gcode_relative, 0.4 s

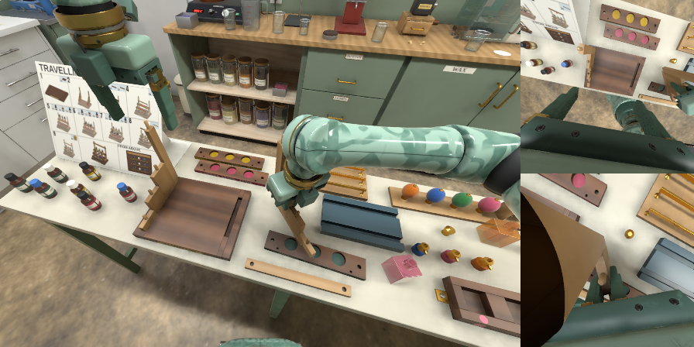R 429 -67 109, 13 6 -99, 42 -91 0, 12. L 478 204 309, 0 0 -100, -26 -97 0, 99. Base. Head 0 50. Camera 172 0 520, 64 0 -77, 0 -100 0

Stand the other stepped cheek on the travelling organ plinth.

T1 G91 G1 X-7.3 Y65.7 Z0.0 A0.2 B0.2 C-16.2 S0.0
